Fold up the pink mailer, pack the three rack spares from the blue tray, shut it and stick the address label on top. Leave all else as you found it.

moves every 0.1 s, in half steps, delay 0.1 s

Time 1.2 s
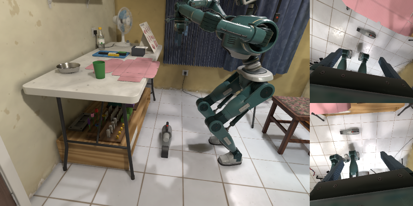C528 R561549643501600500495500600110e621489687 L539555568500600500496500600110e569515500

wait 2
L503500504504498499500
L508500511508496497500
L511500518513492492500e501500494
L517500528518488489500e504498487
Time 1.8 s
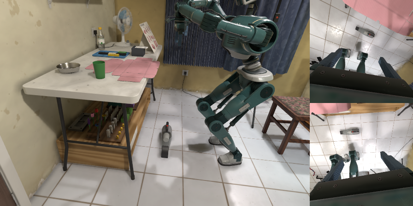C528 R561549643501600500495500600110e621489687 L540556570503600505493495600110e569516500

L522496533524484486500e502500488
L527492540529480481500e502504486
L530486548534474476500e503502481
L535478551538470471500e504506475
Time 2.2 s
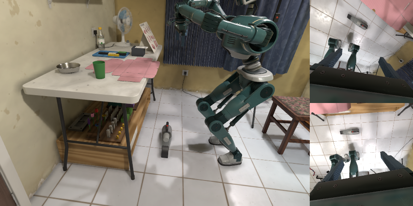C528 R561549643501600500495500600110e621489687 L546554578514595527476477594110e570516497

L538466554541466465500e504506475
L536454557542460458500e504508475
L532442557542456450500e506508473
L527426554545454442500e508508466
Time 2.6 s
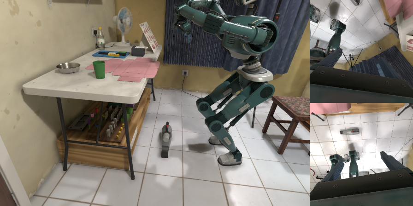C528 R561549643501600500495500600110e621489687 L554544590527576559442464573110e570517491

L516414548546450433500e508510466
L503402540544448424500e509508468
L487394529544446415500e510508466
L468390514543446407500e512510463
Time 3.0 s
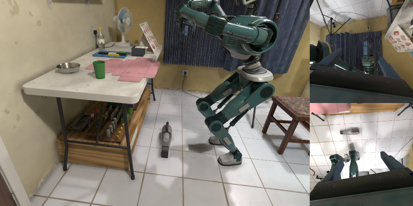C528 R561549643501600500495500600110e621489687 L555524599529536589407490534110e572518484

L449394499542446400500e514514461
L430402483542448391500e514512463
L413418466542450387500e516512463
L398442450541452382500e518518460
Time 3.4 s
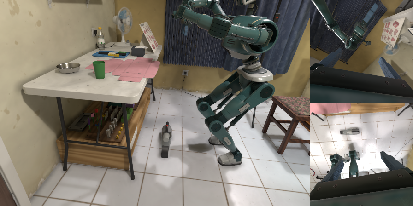C528 R561549643501600500495500600110e621489687 L541504596502494600419558505110e576520476

L392466435542452377500e518516462
L394490425542454379500
L401512417544456379500
L415534415545458381500
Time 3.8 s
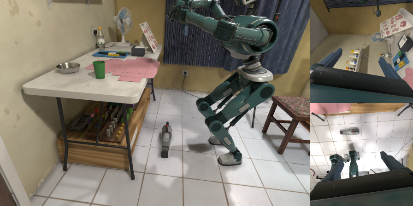C528 R561549643501600500495500600110e621489687 L518501581456484588493599515110e580522468

L430558412543458383500
L450578411542456387500
L473592413538456392500
L494602418535456395500
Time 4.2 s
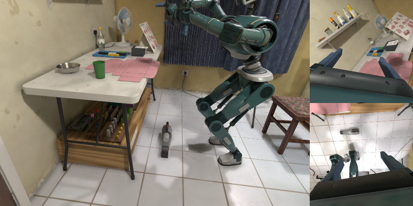C528 R561549643501600500495500600110e621489687 L507516562427512567557565551110e584524462

L516606424532456399500
L535606429527456406500e522500476
L550602435522458413500
L563592441517458418500
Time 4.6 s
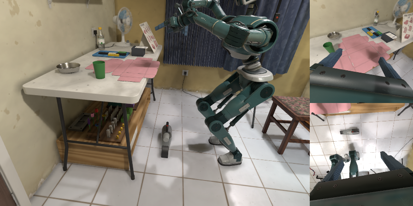C528 R561549643501600500495500600110e621489687 L514538547430552550561507579110e589525456

L574582445512460425500
L578570448507464432500
L579558454502468439500
L576548459499472445500
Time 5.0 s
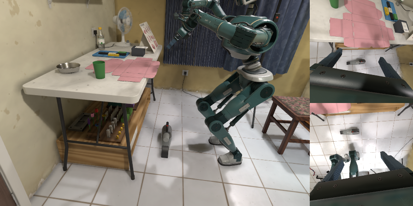C528 R561549643501600500495500600110e621489687 L530554536453580537532477592110e594526452

L571538464496474452500
L564530469495478458500
L555522475496482466500
L543516479496486474500
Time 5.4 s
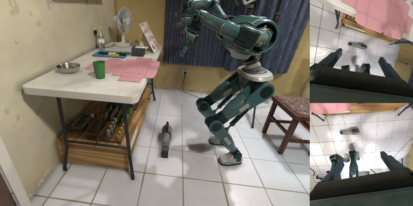C528 R561549643501600500495500600110e621489687 L543560529472591529510473596110e596526450

L532510484497490480500e502508498
L521506490498494488500
L511504496499498494500
hold
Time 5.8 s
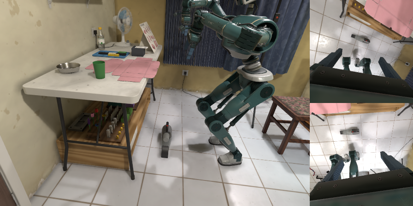C528 R561549643501600500495500600110e621489687 L549562526481595526500474597110e597527449

L500500500
hold
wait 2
R499500496496504501500
R500500490490510502500
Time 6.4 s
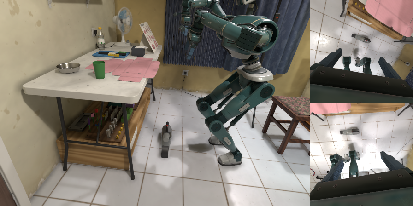C528 R561549643501600500495500600110e621489687 L549562526482595526500474597110e597527449

R501500482482516501500e512508508
R502498473474522500500e516510509
R500494465468530501500e520516513
R497488458459538499500e523520518
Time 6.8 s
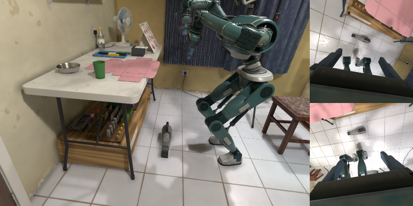C528 R561549639499599485509515598110e623491689 L549562526482595526500474597110e597527449

R494480450449544497500e526524520
R489470445442550494500e528530524
R486458442433556489500e528538524
R478442443426560482500e527544526
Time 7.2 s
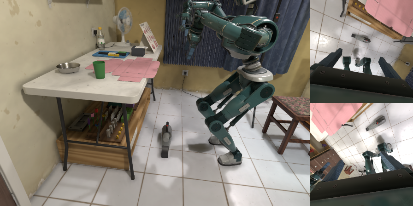C528 R559543626488583445546553571110e630498694 L549562526482595526500474597110e597527449

R471426448418562473500e525550526
R464412457409564465500e522556525
R457402473401564456500e520562523 L500500500
R450396490396560447500e512566520
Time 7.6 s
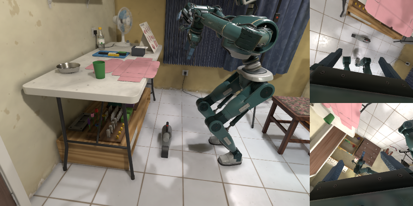C528 R551525617469540414580560499110e634509699 L549562526482595526500474597110e597527449

R443398510390552436500e503568518
R438408527384546426500e496572515
R432426540380538417500e486576511
R426452545377528409500e473574507
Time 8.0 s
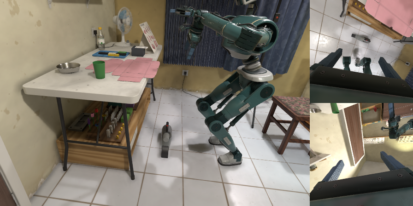C528 R538505621444489418582485445110e634523702 L549562526482595526500474597110e597527449

R424484541376518401500e464572500
R425516527379510395500
R432546503384502390500
R443570475391496387500
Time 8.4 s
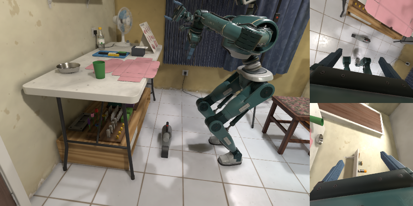C528 R522507627422479442530405494110e625537701 L549562526482595526500474597110e597527449

R461590448403494383500e434538479
R484600428417494382500e435522478
R509602419434496385500e442506479
R534600423453500390500e448494480
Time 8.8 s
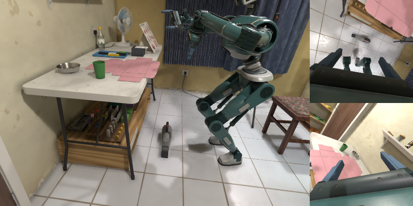C528 R518525615418509443459423548110e615542698 L549562526482595525500474597110e597527449

R554592434468506394500e452484482
R566584448481512402500e454478479
R574574467493516410500e463472484
R581564484502520418500e469466485
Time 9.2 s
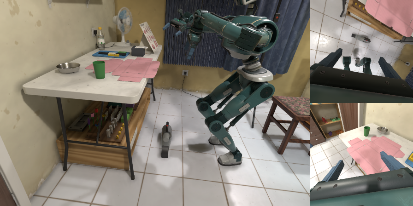C528 R530544602438552442425482564110e604540694 L549562526482595525500474597110e597527449

R583554500512522427500e474468488
R583544512517524434500e476466488
R581536523523526441500e482464489 Le500502500
R578526529526526449500e484462489
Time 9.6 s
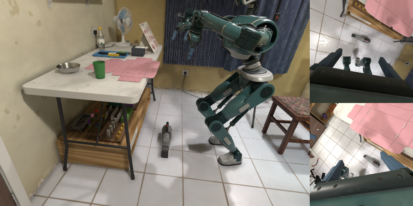C528 R549555604467586460439514578110e598531691 L549562526482595526500474597110e597527449

R571518535527524455500e486470490
R563510538528522463500e488472490
R557506537527522469500e493472493
R548500534524520476500e494472491
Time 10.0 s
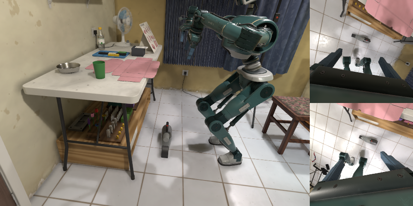C528 R564558612489598483458511590110e596524689 L549562526482595526500474597110e597527449

R538496530523516482500e495476495
R531496527520512486500
R524498520514508489500
R515498514509506492500
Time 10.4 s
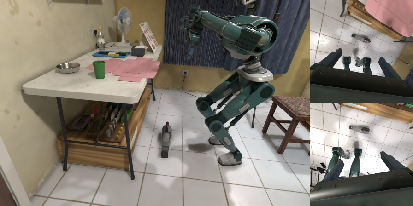C528 R571557617498600498468502595110e595520688 L549562526482595526500474597110e597527449

R507498507505504495500
hold
hold
hold
B502500505
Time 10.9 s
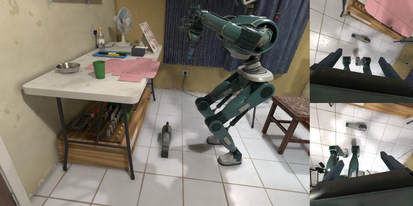C528 R572557618500600500470500595110e595520688 L549562526482595526500474597110e597527449

B508500518
B515501534
B521502549
B525502560
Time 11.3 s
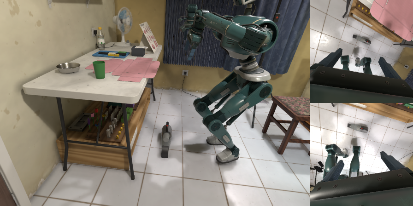C528 R564557612500600500463500593110e586520684 L548562519480595524494474596110e600527446

B528502568
B530502572
B529503570
B526502564
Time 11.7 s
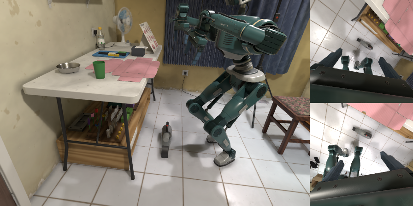C528 R543557588500600500443500582110e545520661 L549562493475595519472474592110e617527434

B523502555
B518501543
B512501528
hold
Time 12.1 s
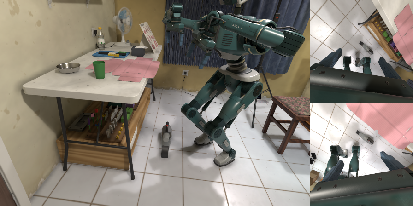C528 R534557573501600500433500575110e528520647 L551562479473595516461474588110e626527429

hold
hold
R502520501500496500460 B501500501
R504546499500492500460
